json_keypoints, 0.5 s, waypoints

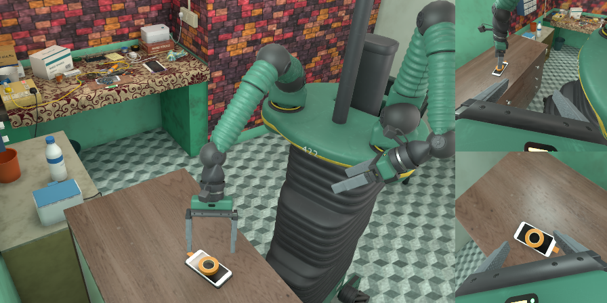R 639 -35 311, 31 27 -91, 64 -76 -1, 108. L 341 180 493, 24 -71 -67, -97 -14 -20, 110. Base. Camera 1230 500 1212, -63 -52 -58, -65 76 3
{"right": {"points": [601.9, -66.8, 420.6, 597.6, 14.2, 311.4, 680.3, -83.9, 310.7]}, "left": {"points": [312.2, 264.2, 572.7, 278.4, 170.4, 479.5, 404.4, 188.8, 505.9]}, "base": [0.0, 0.0, 0.000]}

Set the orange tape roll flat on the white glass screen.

{"right": {"points": [523.1, -87.3, 486.6, 516.0, -8.1, 376.2, 599.1, -105.9, 375.3]}, "left": {"points": [311.9, 264.3, 572.9, 278.2, 170.5, 479.6, 404.1, 189.0, 506.1]}, "base": [0.0, 0.2, 0.000]}
